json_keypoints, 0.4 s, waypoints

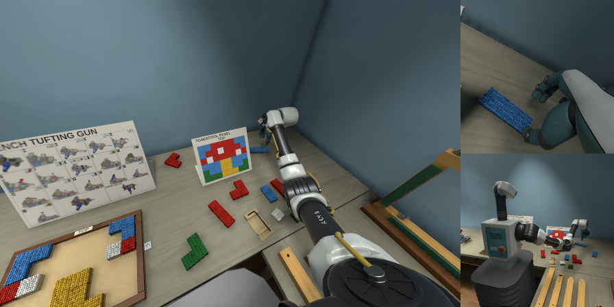R 621 -510 95, 0 0 -100, 97 -24 0, 49, tips 15 15 124, 23 79 125, 6 79 125, -10 40 66, -22 39 60. Base. Head -26 38. Camera 124 -43 600, 64 -34 -69, -43 -90 5
{"arm": {"points": [621.3, -510.6, 214.9, 587.9, -501.8, 95.0, 654.4, -518.4, 94.8], "thumb": [15.1, 15.4, 124.1], "index": [23.4, 78.8, 125.4], "middle": [6.5, 79.0, 124.9], "ring": [-9.7, 40.5, 66.3], "little": [-21.7, 39.5, 59.6]}, "base": [0.0, 0.0, 0.000], "head": [-0.450, 0.659]}

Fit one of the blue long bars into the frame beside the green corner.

{"arm": {"points": [623.9, -526.5, 162.2, 591.9, -514.5, 42.1, 655.9, -539.3, 42.2], "thumb": [15.2, 15.1, 124.1], "index": [23.4, 79.0, 125.5], "middle": [6.4, 79.2, 124.9], "ring": [-9.8, 40.9, 65.5], "little": [-21.5, 39.5, 59.7]}, "base": [-0.2, 0.1, 0.000]}
